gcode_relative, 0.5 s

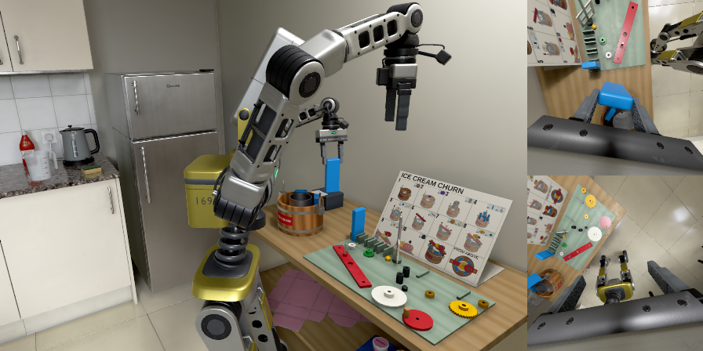R 391 -100 575, 0 0 -100, 0 -100 0, 110. L 289 434 334, 7 -19 -98, -95 -32 0, 54. Base. Camera 205 -955 712, -13 95 -30, 99 12 -2

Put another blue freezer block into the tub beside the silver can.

T2 G91 G1 X-98.0 Y33.5 Z-18.5 A-0.1 B-0.4 C-15.0 S44.3
